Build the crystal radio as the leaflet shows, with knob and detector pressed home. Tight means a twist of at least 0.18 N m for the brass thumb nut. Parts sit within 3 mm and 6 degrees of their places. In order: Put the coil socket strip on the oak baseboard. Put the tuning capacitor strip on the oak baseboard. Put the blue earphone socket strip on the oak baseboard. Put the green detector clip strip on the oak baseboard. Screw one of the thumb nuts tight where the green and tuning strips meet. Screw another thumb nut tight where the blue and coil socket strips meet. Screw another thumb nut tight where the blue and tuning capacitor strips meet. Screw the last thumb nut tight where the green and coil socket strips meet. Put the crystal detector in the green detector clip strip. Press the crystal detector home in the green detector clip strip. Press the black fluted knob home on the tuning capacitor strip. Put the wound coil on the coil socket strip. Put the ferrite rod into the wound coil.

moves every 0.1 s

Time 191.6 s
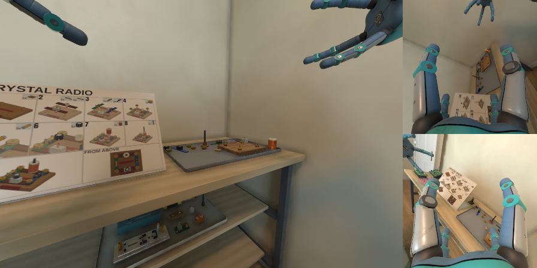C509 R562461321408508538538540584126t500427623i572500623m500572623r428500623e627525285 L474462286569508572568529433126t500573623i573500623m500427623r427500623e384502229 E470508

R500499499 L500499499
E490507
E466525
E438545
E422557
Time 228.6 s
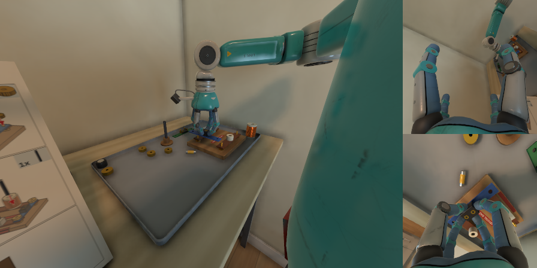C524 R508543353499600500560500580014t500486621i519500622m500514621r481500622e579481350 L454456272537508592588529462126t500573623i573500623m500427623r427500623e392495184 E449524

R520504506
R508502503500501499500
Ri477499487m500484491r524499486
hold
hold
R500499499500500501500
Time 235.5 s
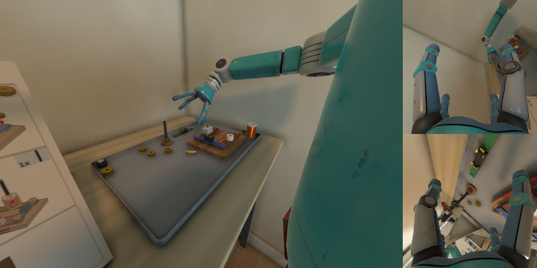C524 R492535377437571469557515419126t500428624i589500614m500572623r411500614e582488349 L454456272537508592588529462126t500573623i573500623m500427623r427500623e392495184 E449524

Ri507500494r492500494
R500495501501500498500t500508500i506500495m500493500
R498484504505498494500t500512500m500488500
R494477508510496487500t500512500m500488500
R489480515516493478500t500509499m500489499
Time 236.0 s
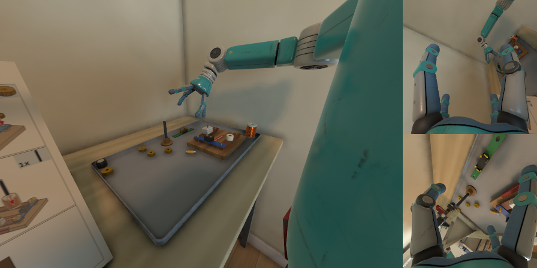C524 R490529380449583475562515423108t500439624i596500609m500561623r404500608e578483350 L454456272537508592588529462126t500573623i573500623m500427623r427500623e392495184 E449524

R487492521520490471500t500506500m500489500
R485506522521489468500t500505500m500489500
R487519520519489470500t500505500m500488500
R491532514513492478500t500506500m500488500
R495538507507496488500t500507500m500488500
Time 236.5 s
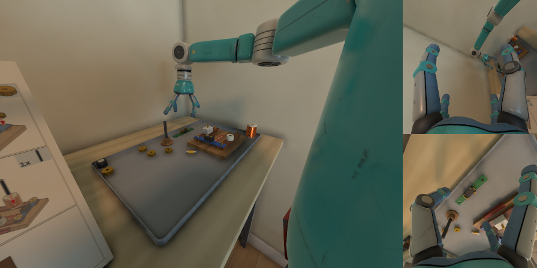C524 R485539390497600498579501439083t500448623i596500608m500545623r404500609e551481355 L454456272537508592588529462126t500573623i573500623m500427623r427500623e393495184 E449524

R499534503503498495500t500508500m500488500
R501523500t500508500m500488500
R501510499t500508500m500488500
Rt500509500m500488500
Rt500512500m500495500
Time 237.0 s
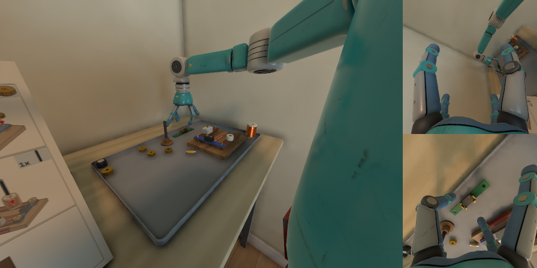C524 R485547391500600500580500440054t500461623i596500608m500528623r404500609e547486354 L454456272537508592588529462126t500573623i573500623m500427623r427500623e393495184 E449524

Rt500512500m500494500
Rt500513500m500496500
Rt500502499m500496499
Rt500511496i498500502m500481493r502500501
Rt500504499i501500500m500498499r500500499
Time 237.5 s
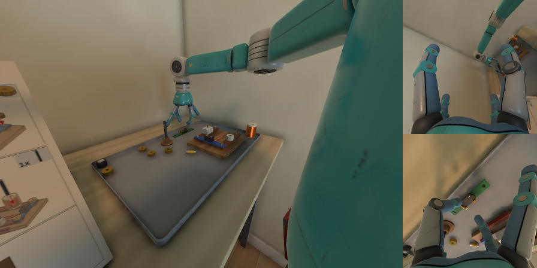C524 R485547391500600500580500440029t500475622i595500609m500517621r405500610e547486354 L454456272537508592588529462126t500573623i573500623m500427623r427500623e393495184 E449524

Rt500514496i498500502m500484493r501500501
R500505500t500498502i501500499m500508503r498500499
R499513500500501500500t500499502
R499518500i503500497m500510504
R500518500500501500500t500499501
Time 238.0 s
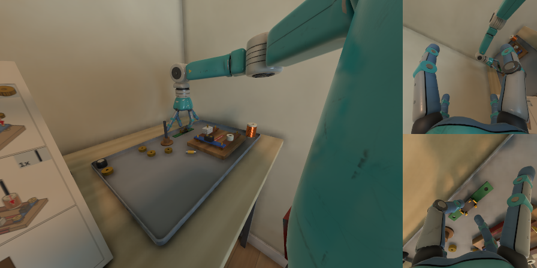C524 R484553391500600500579500439031t500477623i594500611m500522623r405500609e546488353 L454456272537508592588529462126t500573623i573500623m500427623r427500623e393495184 E449524

R500514499r499500499
R500511499
R500506499501500500500
hold
R501498500
hold
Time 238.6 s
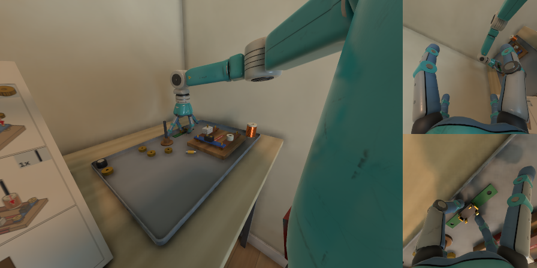C524 R484558391500600500579500438032t500477623i594500610m500522623r405500609e545491353 L454456272537508592588529462126t500573623i573500623m500427623r427500623e393495184 E449524

Rt500504500i502500498m500497500r499500499
Rt500505500m500495500
Rt500505500
Rt500505500m500495500
Rt500504500m500495500
Rt500508496i502500498m500489495r499500499
